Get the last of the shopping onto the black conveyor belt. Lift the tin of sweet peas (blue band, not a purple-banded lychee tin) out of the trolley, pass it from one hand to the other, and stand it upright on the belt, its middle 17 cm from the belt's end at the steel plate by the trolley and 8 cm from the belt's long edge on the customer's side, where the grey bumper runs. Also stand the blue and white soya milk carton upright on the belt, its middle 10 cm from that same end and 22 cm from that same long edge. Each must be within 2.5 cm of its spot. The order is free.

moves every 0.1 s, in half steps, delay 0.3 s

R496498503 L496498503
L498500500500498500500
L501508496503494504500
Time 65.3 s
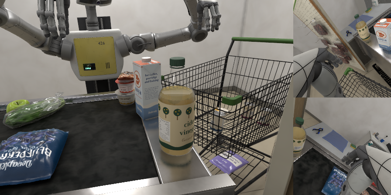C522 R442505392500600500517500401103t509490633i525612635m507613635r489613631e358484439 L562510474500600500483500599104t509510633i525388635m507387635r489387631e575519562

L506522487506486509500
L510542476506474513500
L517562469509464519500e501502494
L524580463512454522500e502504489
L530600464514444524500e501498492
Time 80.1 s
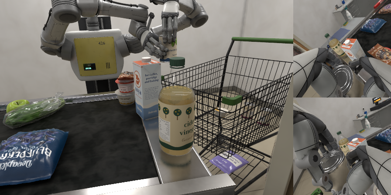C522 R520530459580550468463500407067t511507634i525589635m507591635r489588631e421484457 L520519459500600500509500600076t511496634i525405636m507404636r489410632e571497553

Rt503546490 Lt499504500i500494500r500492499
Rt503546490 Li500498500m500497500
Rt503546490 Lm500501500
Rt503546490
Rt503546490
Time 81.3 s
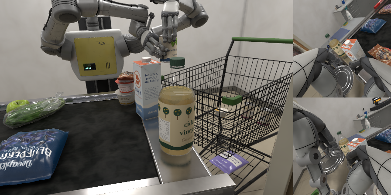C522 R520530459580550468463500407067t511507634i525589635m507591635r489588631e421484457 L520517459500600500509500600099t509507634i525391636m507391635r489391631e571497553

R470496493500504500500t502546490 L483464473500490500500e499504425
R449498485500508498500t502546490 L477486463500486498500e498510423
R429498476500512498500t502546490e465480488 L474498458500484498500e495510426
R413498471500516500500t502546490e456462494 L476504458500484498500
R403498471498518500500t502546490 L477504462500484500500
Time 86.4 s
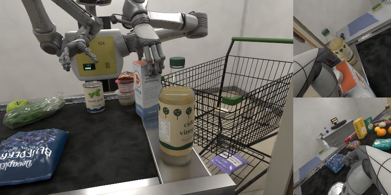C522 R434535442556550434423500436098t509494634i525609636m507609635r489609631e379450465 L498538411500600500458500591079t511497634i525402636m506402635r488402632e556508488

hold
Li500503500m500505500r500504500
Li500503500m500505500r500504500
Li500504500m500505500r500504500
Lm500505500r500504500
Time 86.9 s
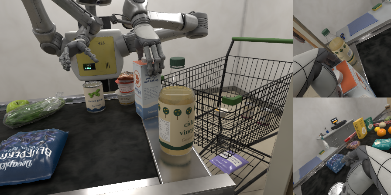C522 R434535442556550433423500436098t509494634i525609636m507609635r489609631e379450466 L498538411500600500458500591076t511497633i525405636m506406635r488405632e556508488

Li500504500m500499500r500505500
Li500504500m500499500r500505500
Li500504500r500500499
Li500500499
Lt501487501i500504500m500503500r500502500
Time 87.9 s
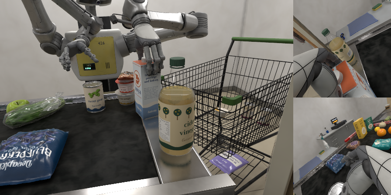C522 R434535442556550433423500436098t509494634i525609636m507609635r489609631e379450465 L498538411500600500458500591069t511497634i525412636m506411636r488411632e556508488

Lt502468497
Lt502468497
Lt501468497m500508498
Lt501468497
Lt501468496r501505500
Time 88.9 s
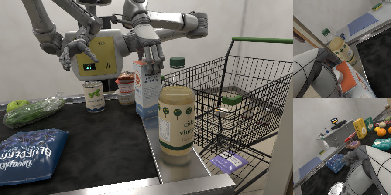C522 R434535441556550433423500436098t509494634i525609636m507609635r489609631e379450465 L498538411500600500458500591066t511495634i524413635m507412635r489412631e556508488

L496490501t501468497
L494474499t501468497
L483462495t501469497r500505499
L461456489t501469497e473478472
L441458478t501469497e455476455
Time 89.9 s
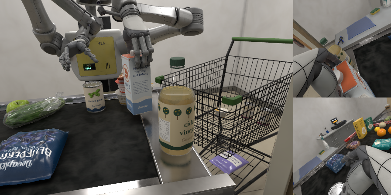C522 R434535441556550433423500436098t509494634i525609636m507609635r489609631e379450466 L487531406500600500458500591066t511495634i525412635m507412635r489412631e547504479

L450504483t500469497e460502471
L472510491t500469497
L487512498t500469497
Lt500469497
Lt500469497
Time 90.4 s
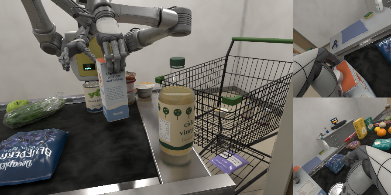C522 R433535441556550433423500436098t509494634i525609636m507609635r489609631e379450466 L468533398500600501458499591066t511495634i525412635m507412635r489412631e532503467

R499498504 Lt500469497
Lt500469497
L498492502t500469497
L498494502t500469497
L497500505t500469497
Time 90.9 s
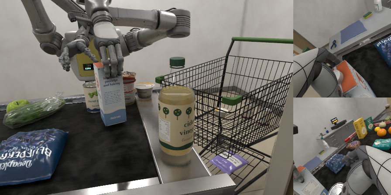C522 R434535441556550434423500436098t509494634i525609636m507609635r489609631e379450466 L467535397500600500459500591066t511495634i525412635m507412635r489412631e532505466

L493508507t500469497
L493512505t500469497
L494516503t500475498i500513499m500507499r500504500
L498508502t500491500i500505500m500502500r500501500
Lt500500501i500499500m500499500r500499500
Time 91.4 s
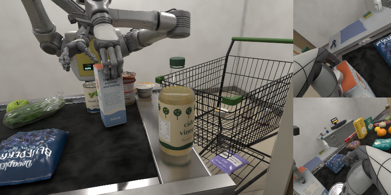C522 R434535441556550434423500436098t509494634i525609636m507609635r489609631e379450466 L467537398500600500459500591066t511495634i525412635m507412635r489412631e532506466

Lt500501500
Li500499500m500499500r500499500
Li500499500m500499500r500499500
L498500502t500499500i500497500m500497500r500497500
Lt500503500i500492500m500492500r500492500
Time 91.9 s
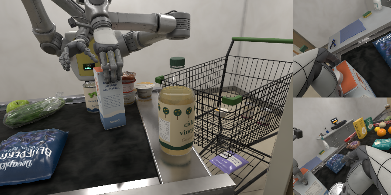C522 R434535441556550433423500436098t509494634i525609636m507609635r489609631e379450465 L466539398500600500459500591071t511498634i525411635m507411635r489411631e532507466

Lt499506500i500487500m500488500r500487500
Lt498510500i500486500m500487500r500486500
Lt498511498i500489500m500489500r500489500
Lt499505499
Lt500500501
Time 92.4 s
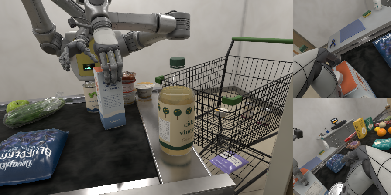C522 R434535441556550434423500436098t509494634i525609636m507609635r489609631e379450465 L466539398500600500459500591084t510503633i525402636m507402635r489402631e532507466

Lt500496502r500499500
hold
Lt501496501
L498496502
L498484502
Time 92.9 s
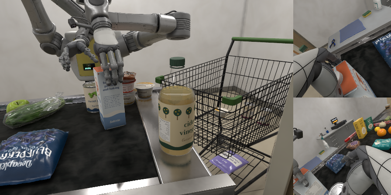C522 R434535441556550434423500436098t509494634i525609636m507609635r489609631e379450465 L466540398500600500459500591103t509511633i525391636m507392635r489391631e532507466

L498466500
L500446502
L501430506e490448510
L508418513e496428523
L518412521e505438528
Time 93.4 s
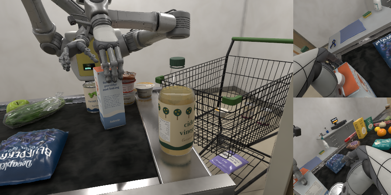C522 R434535441556550434423500436098t509494634i525609636m507609635r489609631e379450465 L466536398500600500458500591099t509507634i525391636m507392635r489391631e531506466

L523420528e512450530
L528434530e515448538
L523452526e512458532
L514464520e507476519
L506480511
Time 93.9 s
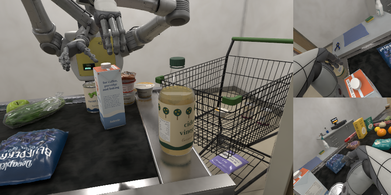C522 R434535441556550433423500436098t509494634i525609636m507609635r489609631e379450465 L470516401500600500459500591099t509507634i525391636m507392635r489391631e532490472

hold
hold
hold
hold
hold
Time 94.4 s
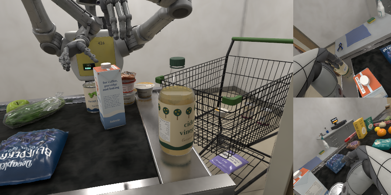C522 R434535441556550433423500436098t509494634i525609636m507609635r489609631e379450465 L474508405500600500459500591099t509507634i525391636m507392635r489391631e534484477

hold
hold
hold
hold
hold
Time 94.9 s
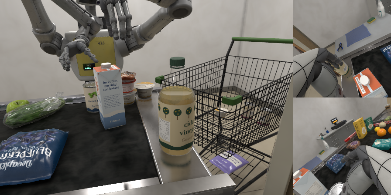C522 R434535441556550434423500436098t509494634i525609636m507609635r489609631e379450465 L474508405500600500459500591099t509507634i525391636m507392635r489391631e534484477

hold
hold
hold
hold
hold
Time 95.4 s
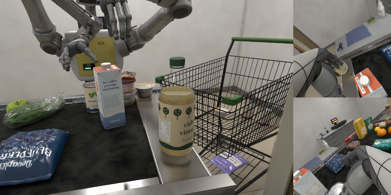C522 R434535441556550434423500436098t509494634i525609636m507609635r489609631e379450465 L474508405500600500459500591099t509507634i525391636m507392635r489391631e534484477

done
